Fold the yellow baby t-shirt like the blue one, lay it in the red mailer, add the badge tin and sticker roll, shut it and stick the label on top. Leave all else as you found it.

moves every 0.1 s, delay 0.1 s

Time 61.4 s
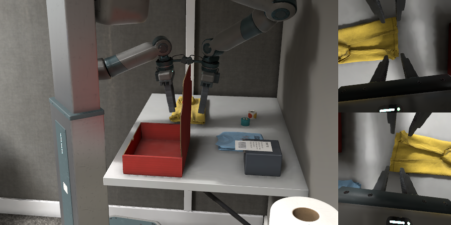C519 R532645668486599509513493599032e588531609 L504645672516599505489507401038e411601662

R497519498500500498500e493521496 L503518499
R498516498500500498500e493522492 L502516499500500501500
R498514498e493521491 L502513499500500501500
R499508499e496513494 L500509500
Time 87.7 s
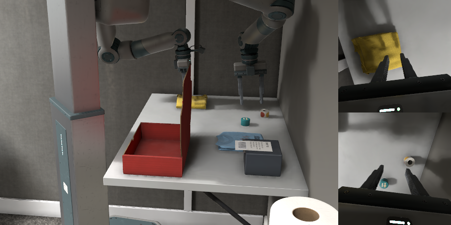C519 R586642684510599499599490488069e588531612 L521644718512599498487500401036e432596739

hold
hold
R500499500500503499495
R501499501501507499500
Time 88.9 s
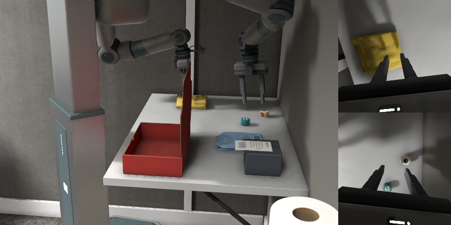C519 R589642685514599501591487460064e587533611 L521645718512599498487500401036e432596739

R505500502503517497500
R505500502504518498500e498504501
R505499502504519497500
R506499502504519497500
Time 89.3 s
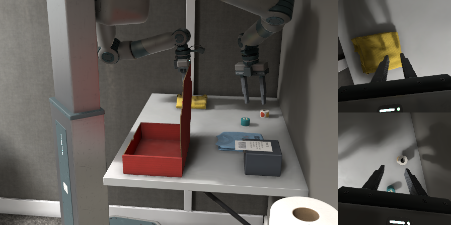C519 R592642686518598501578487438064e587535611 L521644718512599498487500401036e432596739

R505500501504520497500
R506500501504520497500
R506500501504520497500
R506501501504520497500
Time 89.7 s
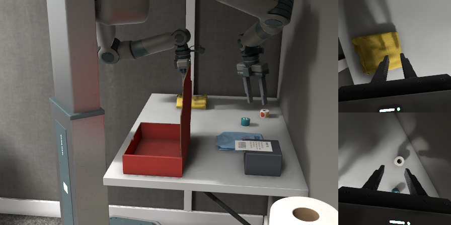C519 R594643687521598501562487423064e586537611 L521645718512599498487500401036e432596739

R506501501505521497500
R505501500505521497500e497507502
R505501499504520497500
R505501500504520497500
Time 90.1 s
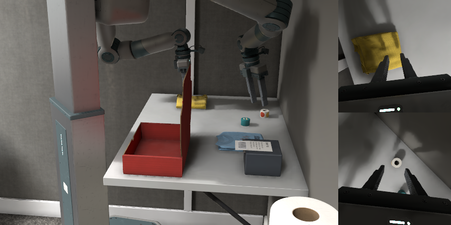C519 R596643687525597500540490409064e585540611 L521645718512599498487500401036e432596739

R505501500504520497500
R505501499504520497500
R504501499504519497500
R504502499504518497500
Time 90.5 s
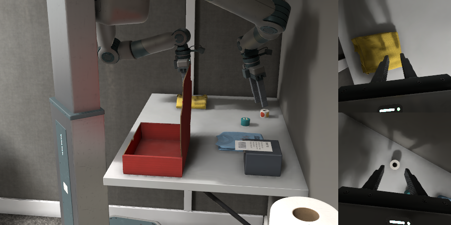C519 R598644687528596498516494401064e583542611 L521645718512599498487500401036e432596739

R504502499503517497500
R504502499503515497500e496505505
R503505499502511498500
R503508498502507499500
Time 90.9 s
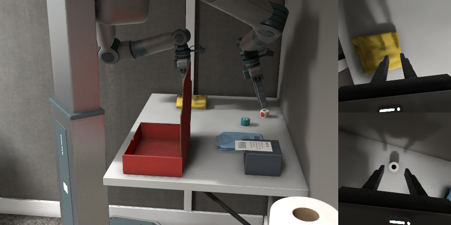C519 R600645687530595496496497400064e582545612 L521644718512599498487500401036e432596739

R502512498501504500500
R503513499501503500500
R502515499501502500500
R502515499501502499500
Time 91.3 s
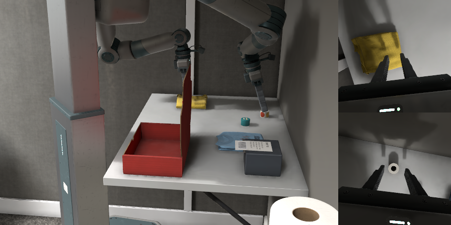C519 R601649687530595496490499401064e580547613 L521645718512599498487500401036e432596739

R501514499501502499500
R501512500
R500508499501501500500
R500503499
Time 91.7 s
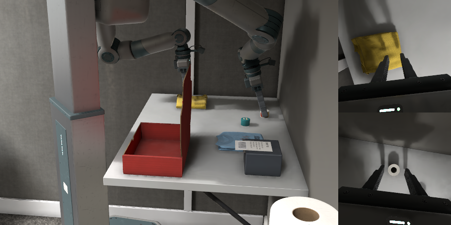C519 R601655687531595496488500401064e578551614 L521645718512599498487500401036e432596739

hold
hold
hold
R499499500500500500497
hold
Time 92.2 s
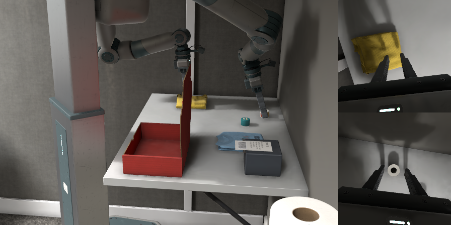C519 R602655687530595496487500401064e578551614 L521645718512599498487500401036e432596739

R499499499500500500497
hold
R499499499500500500497
hold
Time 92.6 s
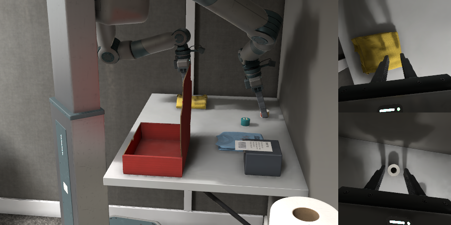C519 R602655687530595496487500401056e578551614 L521645718512599498487500401036e432596739

R499499500500500500497
hold
R500499499500500500497
hold
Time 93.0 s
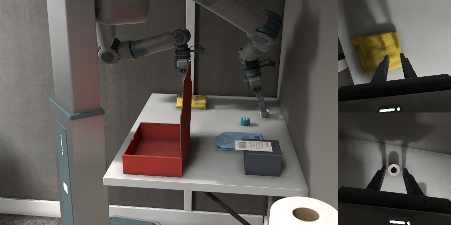C519 R601655687530595496487500401050e578551614 L521645718512599498487500401036e432596739

R500498499500500500497
hold
R499499499500500500497
R499499499
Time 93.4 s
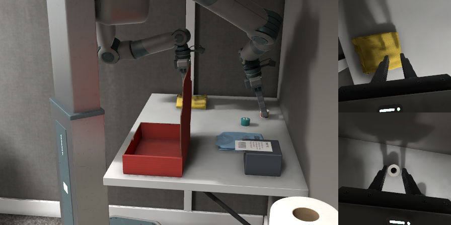C519 R602655687530595496487500401044e578551614 L521645718512599498487500401036e432596739

R499499499500500500497
hold
R499499500500500499497
hold
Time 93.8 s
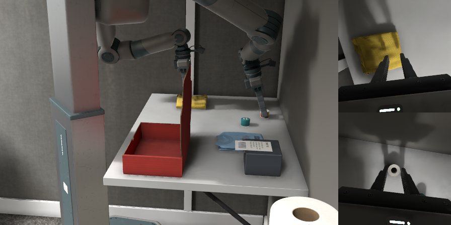C519 R602655687530595496487500401038e578551614 L521645718512599498487500401036e432596739

R499499500500500500497
hold
R500499499500500500497
hold
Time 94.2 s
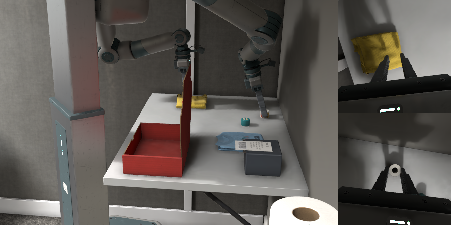C519 R602655687530595496487500401035e578551614 L521645718512599498487500401036e432596739

R499499499
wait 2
R499494498e503495500
R498489498500499500500
R498484497501498500500
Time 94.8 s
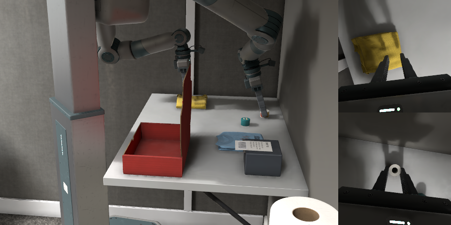C519 R601654687531595496488500401035e578551614 L521645718512599498487500401036e432596739

R495482497500497500500
R495480496500497500500
R493479496500497500500
R491480496500497500500
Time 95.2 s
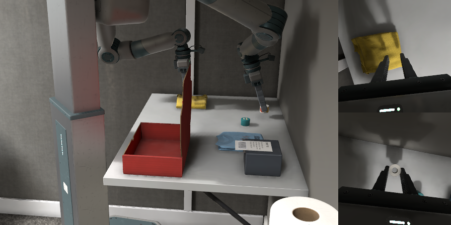C519 R600648686531595497491500400035e581548611 L521644718512599498487500401036e432596739

R489480496500496500500
R488481494500495502500e507488492
R485481494500494503500e508487492
R481482493499492504500
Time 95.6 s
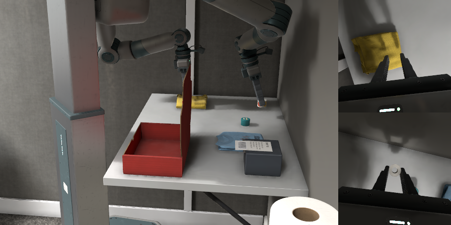C519 R597641684530595499496500400035e583544607 L521644718512599498487500401036e432596739

R476482493499491505500
R472481493499491505500
R468482492498491505500
R463482492498491505500
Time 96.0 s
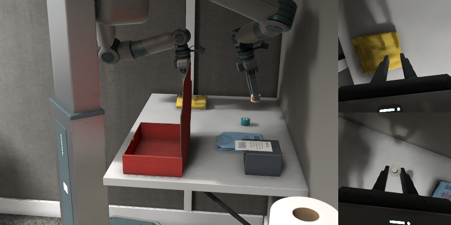C519 R588635682525597501507499400035e586540603 L521645718512599498487500401036e432596739

R459482492498491505500e503492497
R455482492499491505500e503492499
R452483491499491505500
R447484491498490506500
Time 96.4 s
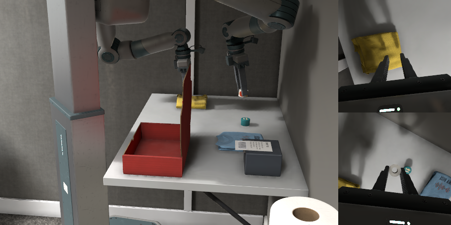C519 R572628679519598502520499402035e587537602 L521645718512599498487500401036e432596739

R444485491498491506500
R441486491498491505500e498502510
R439488491499491505500e496504513
R438489490499491505500e495506516
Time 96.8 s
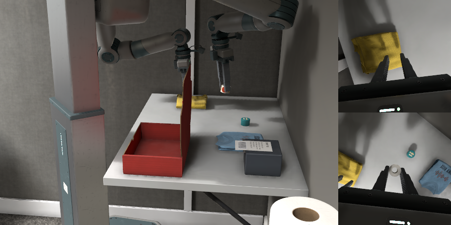C519 R554624676513599502529498404035e587538603 L521645718512599498487500401036e432596739

R438490490498491505500e493509519
R439491490498492505500e490512522
R439492492499493505500e489512524
R440494492499493504500
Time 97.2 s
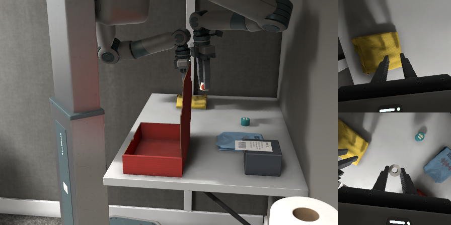C519 R533621673507600502539499408035e585540609 L521644718512599498487500401036e432596739

R442495491499493504500
R445496492499494504500
R449497492499494503500
R453498493499495503500
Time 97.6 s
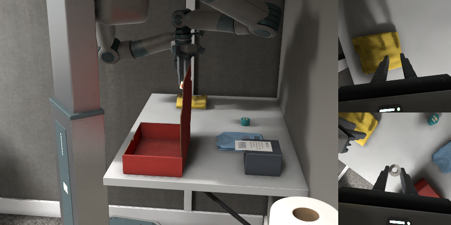C519 R513619671502600501547500412035e579546619 L521645718512599498487500401036e432596739

R459498494499495502500e484513523
R472499496e489508516
R487499497500499501500
R496500498
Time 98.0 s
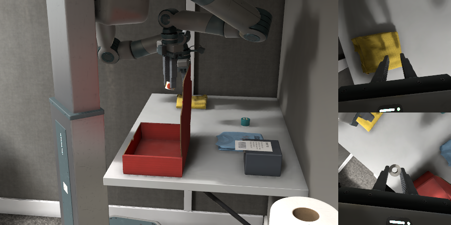C519 R500619669501600500551500414035e573552627 L521645718512599498487500401036e432596739

R499499498500500501500
hold
R500499499
hold
L499499500 B500500499
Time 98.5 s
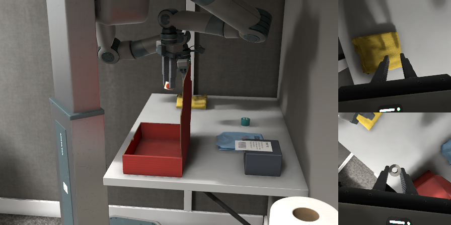C519 R500619669500600500551500414035e573552627 L521645718512599498487500401036e432596739

L499499502500499500500 B499500498
L499499503 B498499497
L499499505 B496499495
L499499506500499500500 B495499494
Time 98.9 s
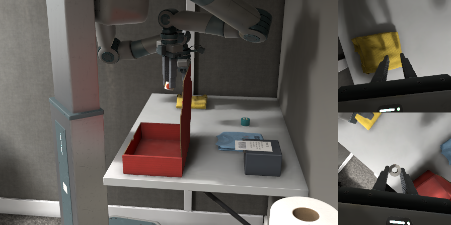C519 R500619668499600500550500414035e573552626 L521645718512599498487500401036e432596739

L498499508500498500500 B495499492
L498499509500497500500 B495499491
L498499511 B493499490
L498499513500497500500 B492498489
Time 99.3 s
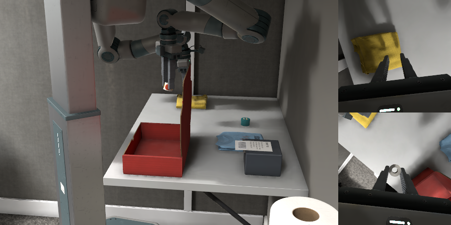C519 R499619665500600500548500412035e571552622 L521645718512599498487500401036e432595739

L497499515500497499500 B492498488
L497499516501497499500 B491498486
L498499517501497500500 B490498485
L497499518500496500500 B489498484
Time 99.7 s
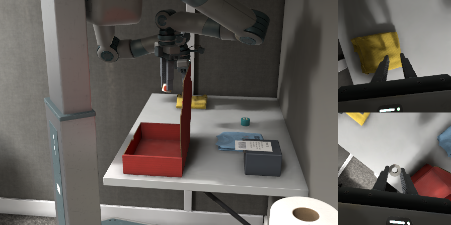C519 R497619660500600500544500410035e567552612 L521645718512599498487500401036e432594738

L497499520500496500500 B489498483
L496499522500495500500 B488497482
L497499522500495500500 B487497481
L497499523500495500500 B487497480
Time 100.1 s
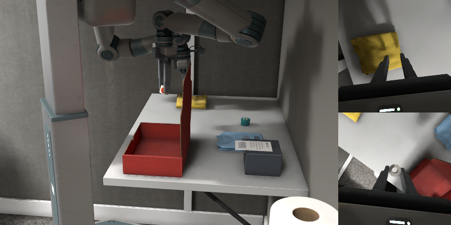C519 R495619654500600500540500408035e563552604 L521645717512599498487499401036e431593739

L496498524501495500500 B486497479
L496499526501495500500 B486497479
L496499526500495500500 B485497478
L496499527500495500500 B485497478
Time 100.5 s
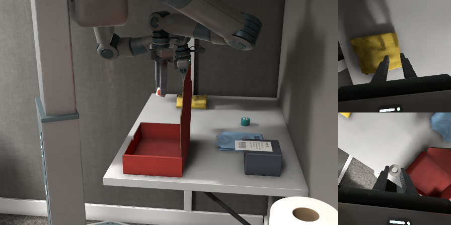C519 R491619646500600500534500406035e557552593 L521645717512599498487500401036e431591738

L496499528500494500500 B484497477
L495499528500494500500 B484497476
L495499529501494500500 B484497476
L495499529501494500500 B484497476
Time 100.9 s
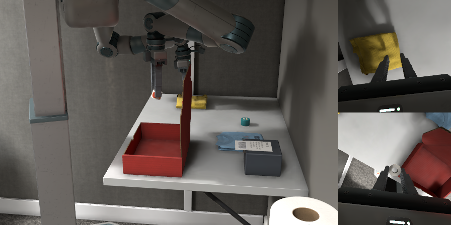C519 R487619638500600500527500404035e548552580 L521645717512599498487499401036e431588738

L496499529500494500500 B484497476
L496498530500494500500 B484497475
L496498530500494499500 B483496475
L496498530501494499500 B483496475
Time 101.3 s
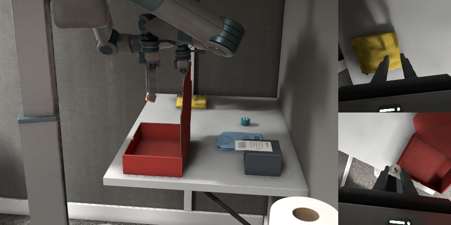C519 R482619630500600500520500402035e539552568 L521645717512599498486499401036e431586739

L495498529501494500500 B484497476
L495499529500494500500 B484497476
L496500530500494500500 B484497476
L496499529500494500500 B484497476
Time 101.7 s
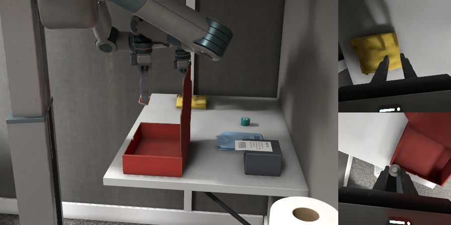C519 R476619622500600500513500401035e528552556 L521645717512599498486500401036e430583738

L496498528501494500500 B484497476
L495498528501494500500e493496507 B484496477
L495499527500495500500 B485496477
L496499526500495500500 B486497478
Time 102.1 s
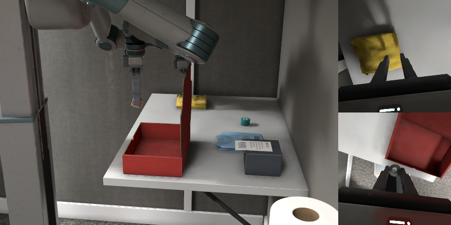C519 R470619615500600500506500400035e517552545 L521645717512599498487500401036e430581738

L497498526500495500500 B486498479
L496499526500495500500 B486497480
L496499525500495499500 B487497480
L496499522501495499500 B488497481
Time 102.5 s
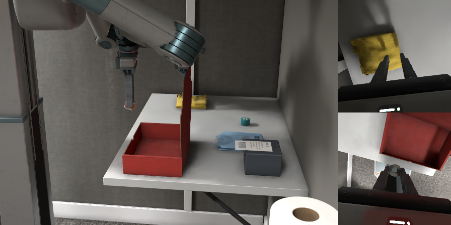C519 R464619610500600500499500400035e507552536 L521645717512599498486499401036e430579737

L497498521501495500500 B488498482
L497498520500496500500 B488498483
L497499519500496500500 B489498484
L496499518500496500500 B490498486
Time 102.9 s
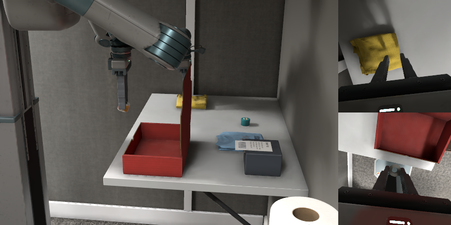C519 R459619605500600500494500400035e497552529 L521645717512599498486499401036e430577737

L497499517 B491498487
L497499515500497500500 B492498488
L498498513 B493498489
L498498512501497500500 B494499490
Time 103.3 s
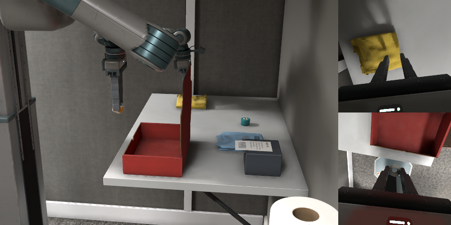C519 R455619601500600500490500401035e489552523 L521645717512599498486499401036e430575737

L498498510 B495499491
L498499509500498500500 B495499493
L498499507 B496499494
L498499505500499500500 B497499496
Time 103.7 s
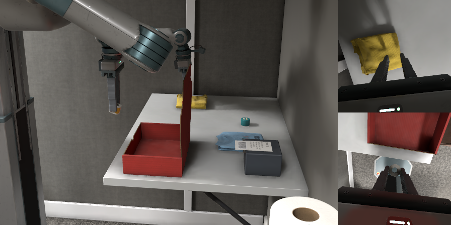C519 R453619599500600500487500401035e485552521 L521645717512599498486499401036e430574737

L499499503 B498499497
L499499502
hold
hold
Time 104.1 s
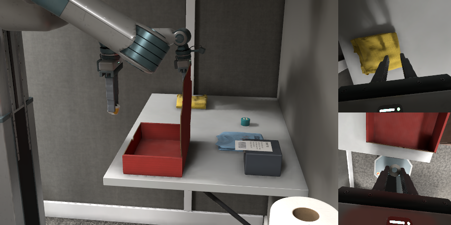C519 R452619599500600500487500401035e483552520 L521645717512599498486500401036e430574736

hold
L499498499500499499500
hold
hold
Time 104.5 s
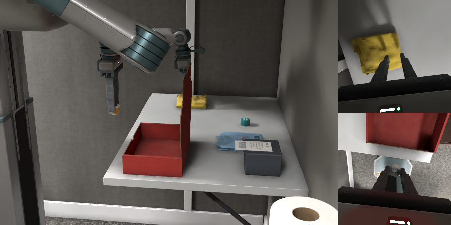C519 R452619599500600500487500401035e484552520 L521645718512599498487500401036e430574737

hold
R503501492 L500499498501500500500
R508503485 L501499497502499501500
R513505477 L502499496503499501500
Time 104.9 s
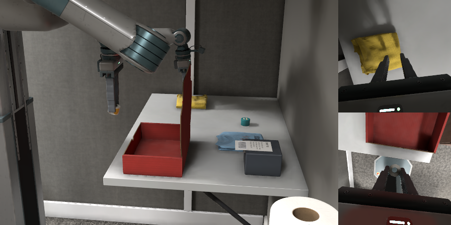C519 R453619598500600500487500401035e483552519 L521645717512599499487500401036e430574737

R515506473 L502499495504499501500
R517506468 L502499495504499501500
R517507465 L502500495504498501500
R517507461e488484456 L502501495505498501500
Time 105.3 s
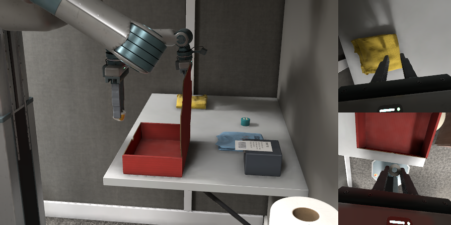C519 R459622586500600501487500401035e480548504 L523645716511599504489505401036e433575734

R517508457e486482455 L501502495505498502500
R517507453500501499500 L502502496505498502500
R517507450 L502502497505498502500
R515506448 L501503497505499502500
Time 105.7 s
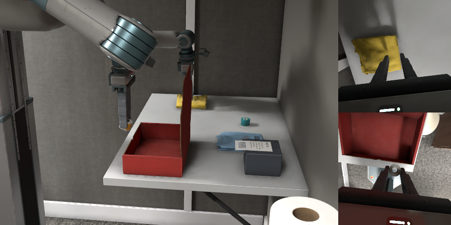C519 R465624573500600501486501401035e476543492 L523646715508599509491510401036e435576732

R513506447499500500500 L501503497504499502500
R512505446e472478455 L500506498503499502500
R510505445e470477456 L500507499503499502500
R509504446e468478459 L500508499
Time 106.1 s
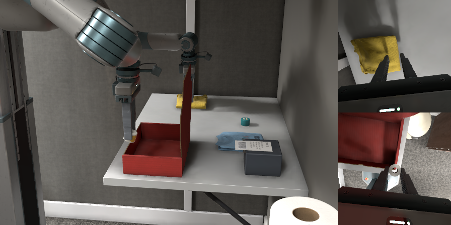C519 R470627554500600500486500401035e466537475 L524648714506599514492514401036e438577730

R507504448e467481462 L499508499502500501500
R506503452e469483468 L499509499502500501500
R504503455e471483472 L499508499
R503502460e474486477 L500508499501500501500
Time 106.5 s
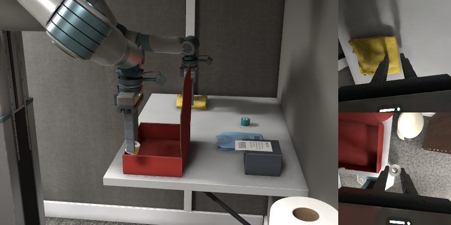C519 R473628536500600500486500401035e455530461 L524651714504599516492517402036e440579728

R502501466e478487481 L499506500501500501500
R501500478 L499504500
hold
hold
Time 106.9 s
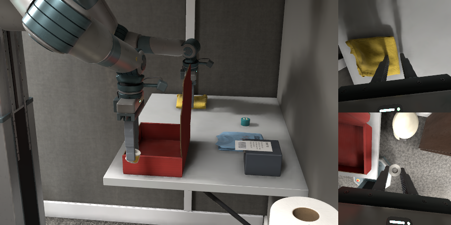C519 R474629525500600500486500401035e446525454 L524653713503598517492518402036e441579726

hold
hold
hold
hold
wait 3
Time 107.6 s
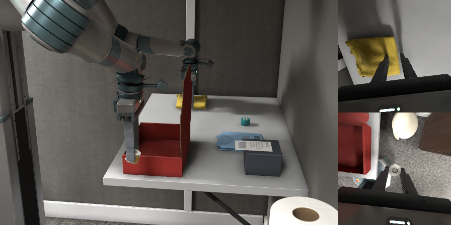C519 R474629525500600500486500401035e446525454 L524654714503598517492518402036e441579726

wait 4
L499500500
L499501499
L499502499
L499502499
L499502500
L500502500
